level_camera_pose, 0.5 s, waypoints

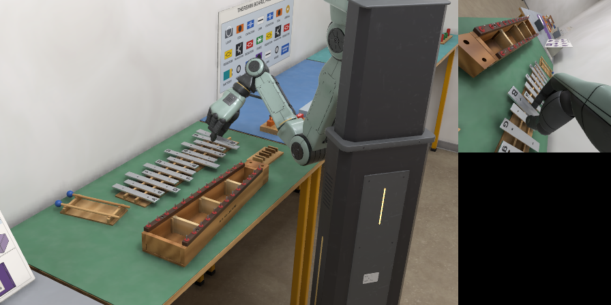R -18 887 1931, -32 93 20, -59 -3 -81, 9, tips 20 37 148, 21 75 150, 8 54 76, -14 51 67. Base. Camera 994, 1 44 90, 100 -3 0
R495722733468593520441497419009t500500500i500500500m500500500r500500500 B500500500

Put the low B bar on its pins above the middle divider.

R493716685470594517443497418000t501509498i501491498r500499500
